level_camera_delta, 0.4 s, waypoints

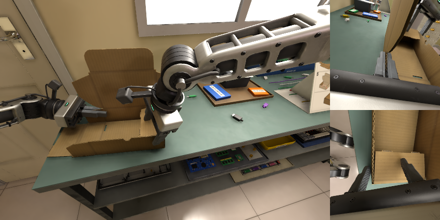R -37 288 245, -30 94 17, -37 -28 88, 70. L -215 306 333, 97 22 11, 12 0 -99, 2. Base. Head 6 41. Camera 1134, 0 66 75, 100 0 0

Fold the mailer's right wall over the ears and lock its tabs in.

R504507501499492492499 L502499500500501499498 B500500500 E499500
